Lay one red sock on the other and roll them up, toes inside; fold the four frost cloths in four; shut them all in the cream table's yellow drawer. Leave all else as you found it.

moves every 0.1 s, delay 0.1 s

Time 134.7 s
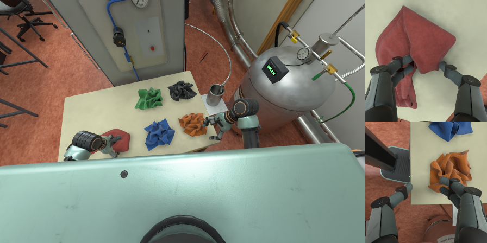C566 R532654300458590493468493594054t500464645i512535647m488536647e567626229 L403676283494599512544513411052t500535646i512466646m488466646e389602200 E496566

L501500499501500501500t500495500i500505500m500505500
Lt500495500i500505500m500505500
L500499499502500501500t500494500i500505500m500505500
L500499499t500494500i500505500m500505500
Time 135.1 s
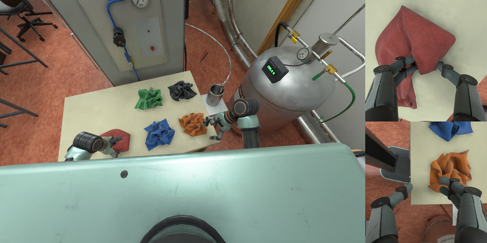C566 R532654300458590493468493594054t500464645i512535647m488536647e567626229 L403676283494599513544514411041t500529646i512471646m488472647e390603199 E496566

Lt500494500i500505500m500505500
L501499498501500500500t500494500i500504500m500505500
Lt500494500i500504500m500505500
L501500499501500501500t500494500i500504500m500505500
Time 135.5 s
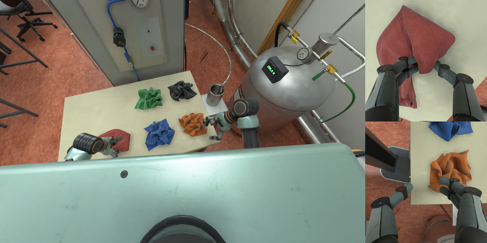C566 R533654300458590493468493594054t500464645i512535647m488536647e567626229 L403676282493599515544516412028t500522646i512477646m488477646e390602198 E496566

L501500499t500494500i500504500m500505500
Lt500494500i500504500m500505500
Lt500494500i500505500m500505500
L500499499499501499500t500494500m500505500
